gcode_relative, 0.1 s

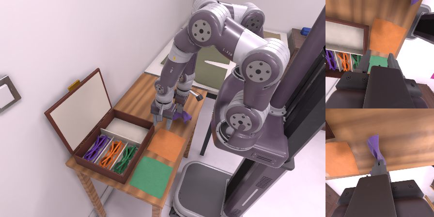R 313 -67 77, 1 0 -100, 0 -100 0, 3. L 343 122 146, 0 0 -100, -100 0 0, 50. Base. Camera 160 667 813, 23 -67 -70, -93 -37 5

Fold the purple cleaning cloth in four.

T1 G91 G1 X0.0 Y0.0 Z0.0 A0.0 B0.0 C0.0 S0.0
